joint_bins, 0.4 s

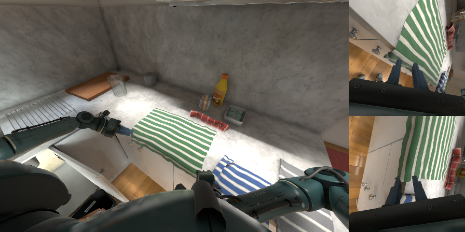R joints 56 26 -109 136 3 -100 10, 305 -41 942, 66 14 -74, 73 14 67, 26. L joints 24 73 -45 90 123 -47 -6, 460 341 941, 36 -65 -67, 0 -72 70, 26. Torso joints 497. Base. Head 12 42. Camera 111 17 1431, 73 15 -67, 21 -98 0

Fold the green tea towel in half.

127 127 139 132 152 124 124 67 128 142 131 133 127 120 125 67 128 128 128 128 128 128
